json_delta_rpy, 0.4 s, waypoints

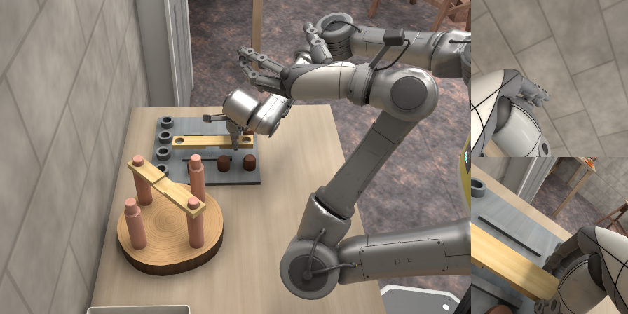R 674 -288 74, 0 0 -100, 12 -99 0, 34, tips 14 24 134, 25 74 136, 6 74 135, -11 45 62. L 551 50 605, 57 -82 11, -81 -53 24, 104, tips 9 10 133, 25 -112 135, 6 -113 135, -11 -113 131. Camera 514 771 1024, 11 -72 -69, -99 -15 0

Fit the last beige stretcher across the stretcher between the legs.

{"right": {"position": {"x": 19.7, "y": 48.5, "z": 90.4}, "rotation": {"roll": 0.0, "pitch": 0.0, "yaw": 13.8}, "grip": 0.18, "thumb": {"thumb_x": 3.4, "thumb_y": 35.3, "thumb_z": -12.1}, "index": {"index_x": -2.1, "index_y": -19.0, "index_z": -5.5}, "middle": {"middle_x": -0.4, "middle_y": -16.9, "middle_z": -6.7}, "ring": {"ring_x": 0.0, "ring_y": 1.1, "ring_z": -1.9}}, "left": {"position": {"x": 0.1, "y": 0.6, "z": 0.1}}}
